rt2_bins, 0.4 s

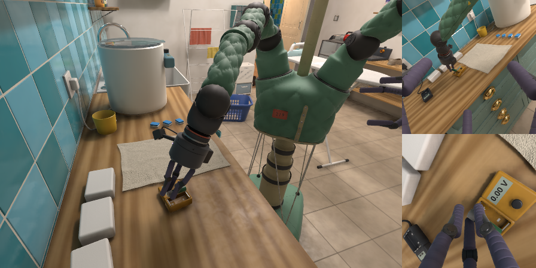R 813 -216 60, 41 -26 -87, -83 -50 -24, 17. L 515 164 274, 19 -97 -13, -98 -19 0, 102. Camera 1120 18 452, -77 -38 -51, -45 89 2

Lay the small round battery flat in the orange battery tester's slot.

0 127 130 119 127 126 128 220 128 128 128 128 128 128 0
